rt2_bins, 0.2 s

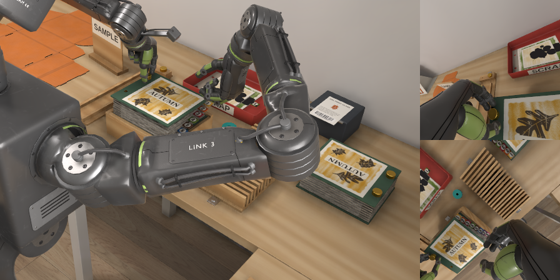R 433 -157 1021, -6 89 -46, 3 -46 -89, 21, tips 15 29 124, 24 64 125, 6 65 125, -10 40 66, -21 39 60. L 504 75 915, 1 0 -100, -88 -47 -1, 27, tips 15 -26 124, 23 -68 125, 6 -68 125, -10 -40 66, -21 -39 60. Base. Camera -381 -716 1632, 66 43 -62, 59 -80 7

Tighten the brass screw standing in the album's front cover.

0 128 128 128 128 128 128 201 128 128 128 128 128 128 128 128 128 128 128 128 128 128 128 128 128 128 128 128 205 183 128 128 128 128 128 128 128 128 128 128 128 128 128 128 128 128 128 128
